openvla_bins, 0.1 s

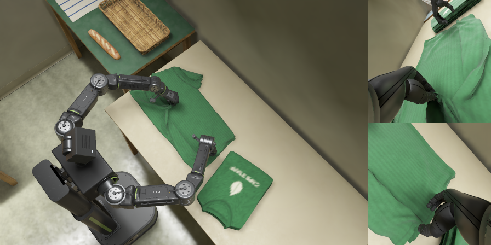R 109 171 2055, -35 64 68, 68 -33 65, 40, tips 13 13 104, 18 66 105, 4 66 105, -11 66 102, -23 67 92. L -62 -104 2196, 4 40 92, -96 -23 15, 0, tips 11 -33 105, 14 -43 105, 2 -39 106, -10 -38 103, -23 -40 92. Base. Camera 2030, -4 -40 -92

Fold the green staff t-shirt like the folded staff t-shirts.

127 129 128 132 134 125 115 128 130 128 128 126 128 128 126 128 128 126 128 128 125 128 128 128 128 128 128 128 2 128 128 128 128 128 128 128 128 128 128 128 128 128 128 128 128 128 128
